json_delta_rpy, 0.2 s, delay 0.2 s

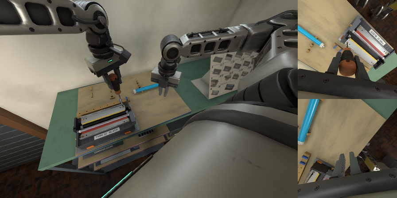R 310 -293 149, 1 0 -100, -86 -50 -1, 13. L 423 -122 225, -2 0 -100, -21 98 0, 33. Base. Head -38 51. Camera 100 -46 499, 50 -38 -78, -61 -79 0

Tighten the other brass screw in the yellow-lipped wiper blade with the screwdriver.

{"left": {"position": {"x": -0.2, "y": -0.2, "z": -5.1}, "rotation": {"roll": 0.1, "pitch": -0.1, "yaw": 13.1}, "grip": 0.00}}
